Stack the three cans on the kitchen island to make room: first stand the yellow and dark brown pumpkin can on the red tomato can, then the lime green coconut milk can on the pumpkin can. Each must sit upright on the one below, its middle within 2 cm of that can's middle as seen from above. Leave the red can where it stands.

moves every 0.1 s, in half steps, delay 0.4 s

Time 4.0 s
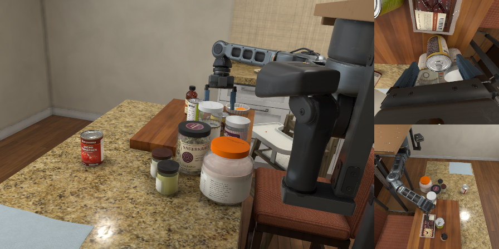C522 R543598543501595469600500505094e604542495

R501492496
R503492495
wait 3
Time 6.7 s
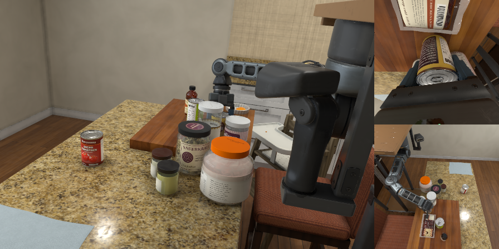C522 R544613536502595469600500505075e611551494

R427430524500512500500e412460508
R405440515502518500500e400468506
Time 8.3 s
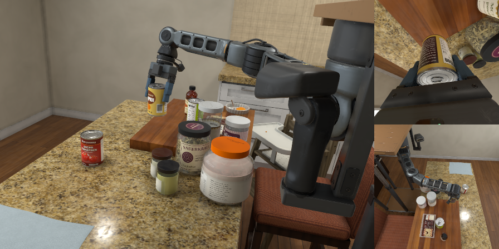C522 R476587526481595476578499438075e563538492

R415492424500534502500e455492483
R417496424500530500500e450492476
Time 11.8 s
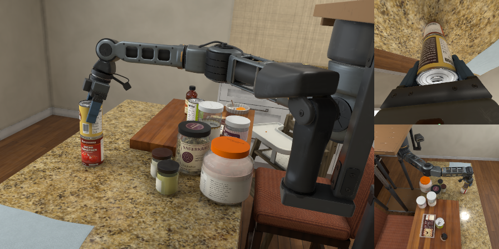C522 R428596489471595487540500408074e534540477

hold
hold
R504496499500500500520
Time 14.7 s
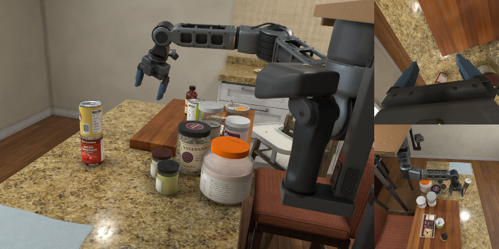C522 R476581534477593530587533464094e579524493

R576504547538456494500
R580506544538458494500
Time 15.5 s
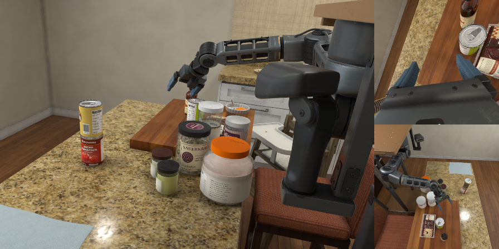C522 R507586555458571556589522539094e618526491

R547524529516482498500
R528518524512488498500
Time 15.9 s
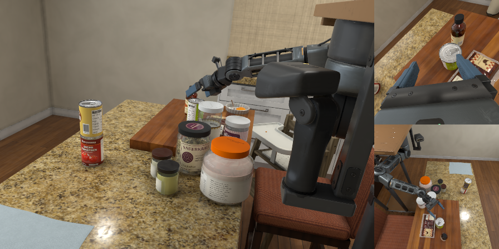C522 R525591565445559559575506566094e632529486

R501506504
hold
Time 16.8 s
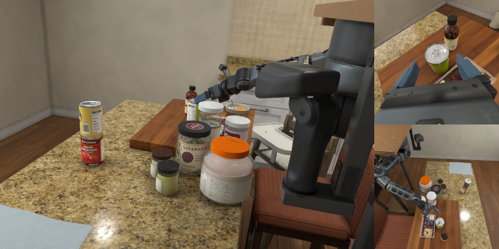C522 R529596570441556559571501570094e633532486

hold
R491494507502498500500
R479496520
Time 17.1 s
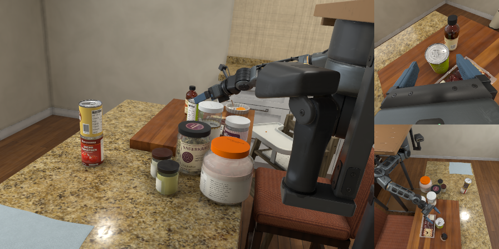C522 R528596570441556559571501570094e633532487

R465504534
R460516543
R463532538502500500500
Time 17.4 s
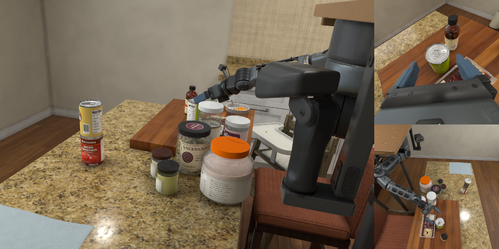C522 R528596570441556559571501570094e632532487

R474546526
R488550514
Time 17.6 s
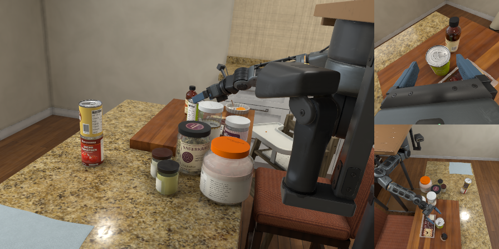C522 R524597574441556558570500571094e627531489

R497542505500500502491
R502530500
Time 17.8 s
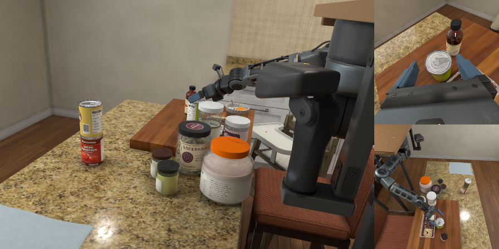C522 R520599578441556558570500571094e620533491

R502518498
R502506498
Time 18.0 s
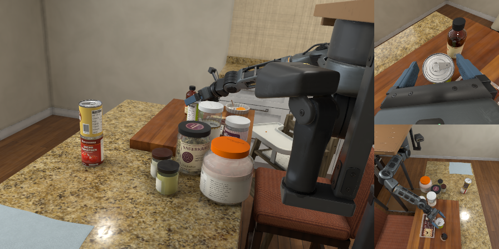C522 R518605580441555559570500571094e617538493

hold
hold
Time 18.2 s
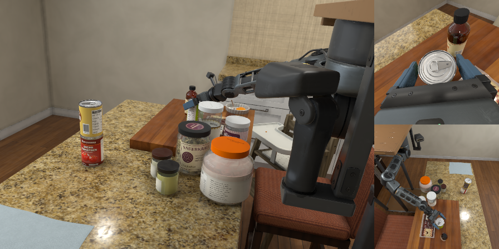C522 R518609580440555558570500571094e617542493

R502496498500502500470
hold
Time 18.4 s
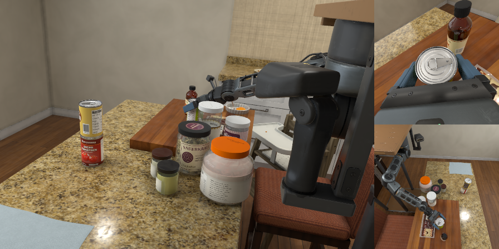C522 R518611580440555558570500571085e617543493

hold
hold
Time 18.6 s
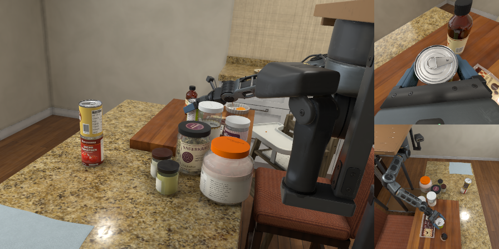C522 R518611580440555558570500571085e617543493

hold
hold
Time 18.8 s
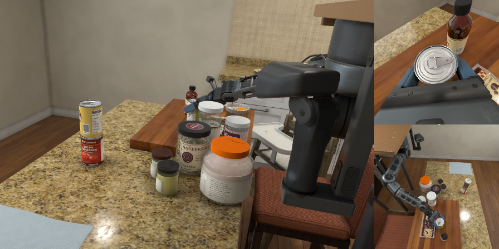C522 R518611581441555559571500571076e617544493

R499482494
R494468491
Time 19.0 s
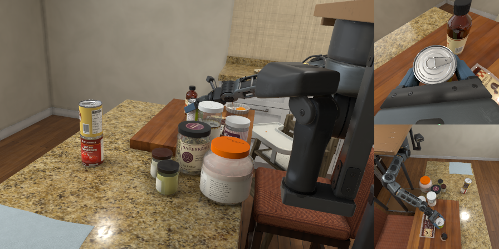C522 R518611581441555559571500571076e617544493

R481446481
R468434467502498500500e506474497
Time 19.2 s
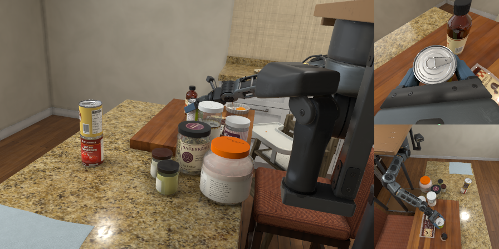C522 R518611581441555559571500571076e617544493

R451426449
R442426438500496500500
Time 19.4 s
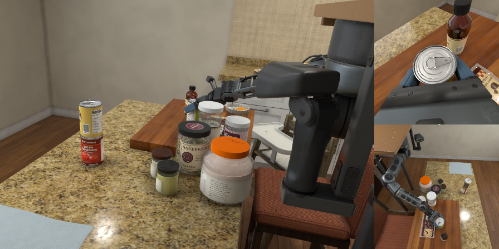C522 R517609580441555559571500571076e617542493

R430430430
R428432426500494500500
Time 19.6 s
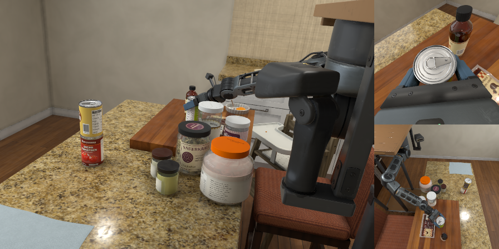C522 R514603577441555559570500571076e618539492

R425436423500492500500
R425440425500492502500
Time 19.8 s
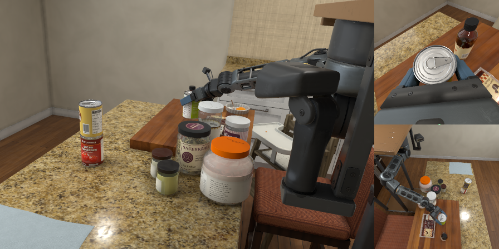C522 R508596571441555558570500572076e617536492

R423442423500492502500
R423444423502492500500
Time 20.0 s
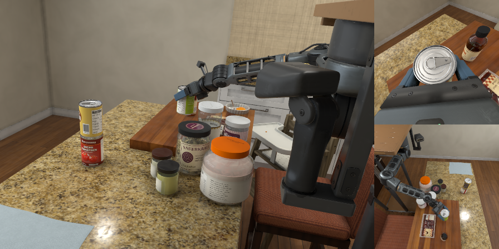C522 R502591565440556558569500572076e615533493

R423444421500490500500
R422448419500490500500
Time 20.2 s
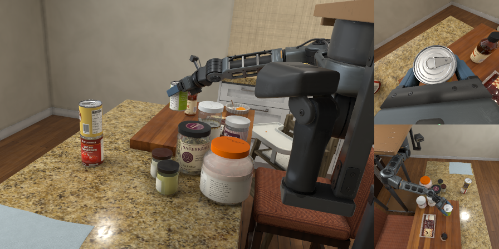C522 R492584556438555555567500575076e611530493

R423448421500490500500
R422450419500490500500
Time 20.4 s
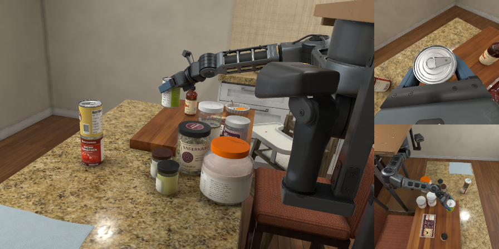C522 R486580550436555554565500576076e607527493

R422450419500492502500
R421452419500492502500
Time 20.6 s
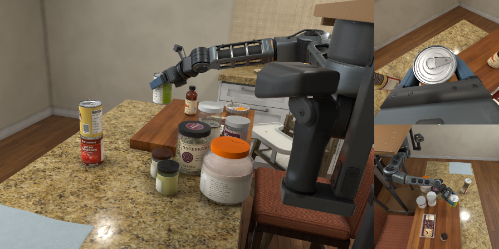C522 R477575542435555552562500578076e601523493

R421454419502492500500
R421456419500492500500
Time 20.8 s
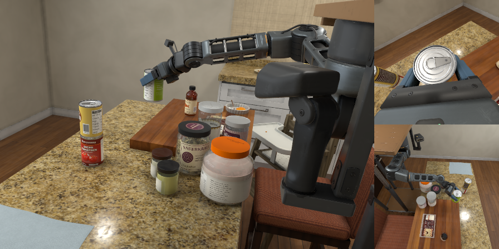C522 R469570534433556550560500580076e595520493

R420462417500492502500
R422468419500494502500
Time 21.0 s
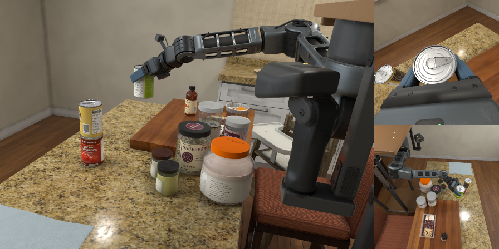C522 R461566526432555548557500582076e588518492

R427478422500496500500
R432490430500496500500
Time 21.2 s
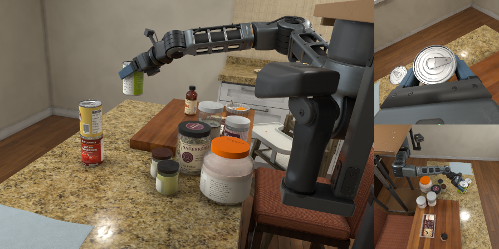C522 R452562518431555546555499584076e581516491

R447506444
R461516458
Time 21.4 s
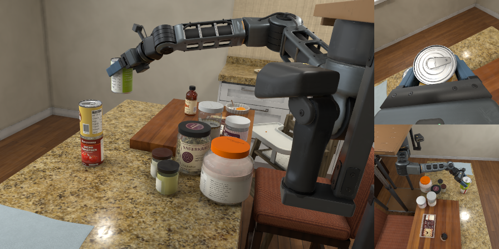C522 R443559510429555544552500585076e573515490

R475516471
R487514482
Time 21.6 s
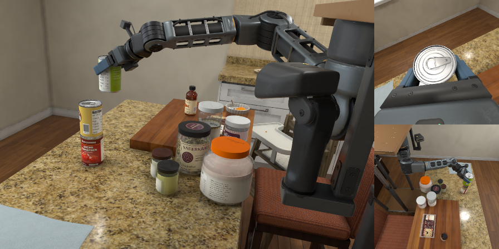C522 R435557502429555543551500586076e565515488

R494508491
R499504494
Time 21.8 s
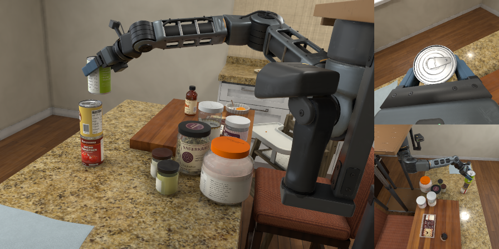C522 R430559497428555542551500586076e560517487

hold
R502496498
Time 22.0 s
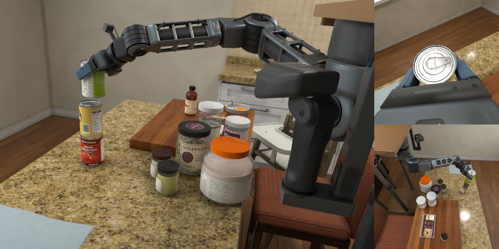C522 R427561494428555542551500586076e558519487

R502494498
hold
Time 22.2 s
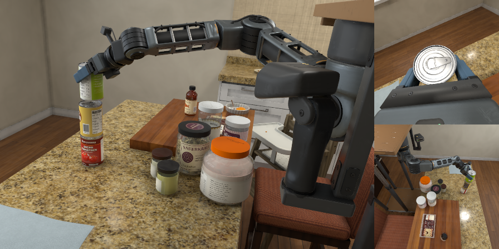C522 R427563493428555542551500586076e557519486

hold
R504494497
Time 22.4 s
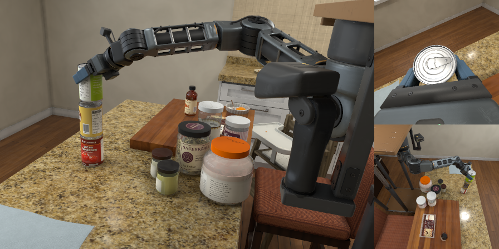C522 R426563493428555542551500586076e557519487

Re500494498
R506494499
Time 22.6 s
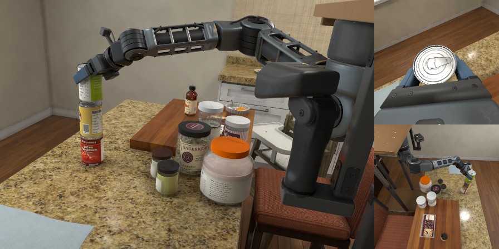C522 R426563493428555542551500586076e557519486

hold
hold
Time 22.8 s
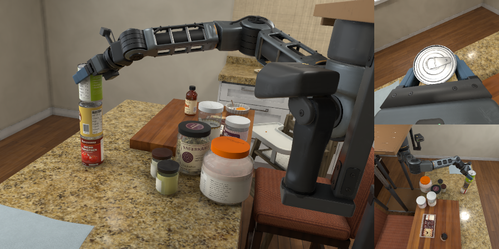C522 R426563493428555542551500586076e557519486

hold
R504496497
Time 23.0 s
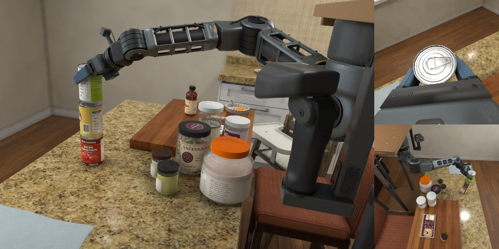C522 R427563493428555542551500586076e557519486

R506500497
R505504495
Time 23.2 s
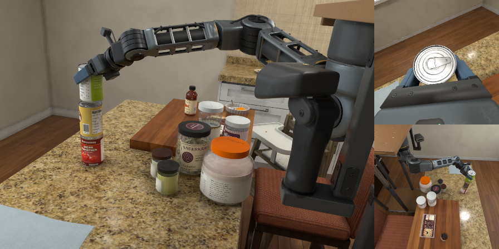C522 R427563493428555542551500586076e557519486

R503504495
R502502498
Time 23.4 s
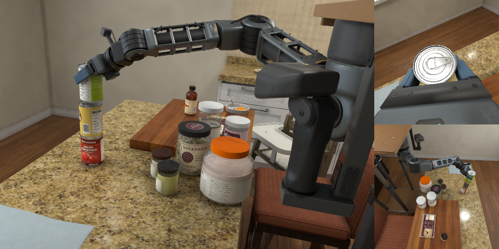C522 R427563493428555542551500586076e557519486

R502502498
R504502497
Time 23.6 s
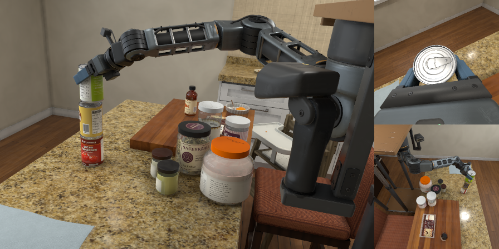C522 R427564493428555542551500586076e558519487

R504504497
R504502497
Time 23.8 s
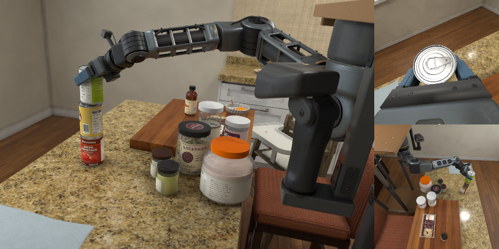C522 R427565493428555542551500586076e557520487

R502494498
hold
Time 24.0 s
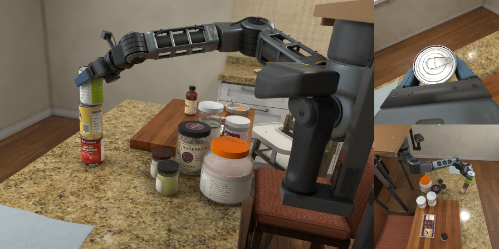C522 R427566493428555542551500586076e557520487

hold
hold
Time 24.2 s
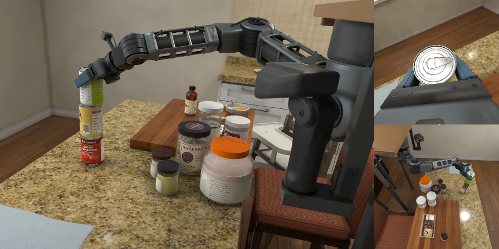C522 R427566493428555542551500586076e557521487

hold
hold
